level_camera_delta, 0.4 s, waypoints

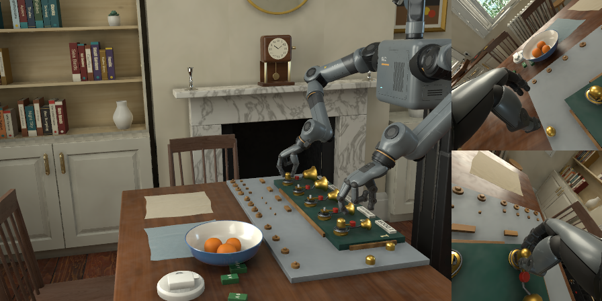R 248 568 1845, 0 100 -1, -92 1 40, 18, tips 17 29 123, 25 64 124, 6 63 124, -13 42 57. L 357 472 1196, 0 100 0, 98 0 18, 63, tips 17 -7 124, 27 -86 125, 6 -87 125, -13 -40 67. Base. Camera 654, -1 24 97, 100 3 0

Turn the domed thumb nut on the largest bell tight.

R500499498501561499486t503523492i499488496m500489496r500499501 L500500501500500500501t500500500i500499500m500499500r500500499 B500500500
